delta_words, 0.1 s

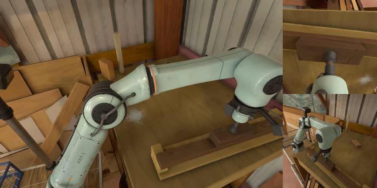R 264 403 300, 1 100 1, -81 1 -59, 0. Camera 533, -3 63 77, 100 5 0

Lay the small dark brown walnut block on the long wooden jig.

R down 4 open 40
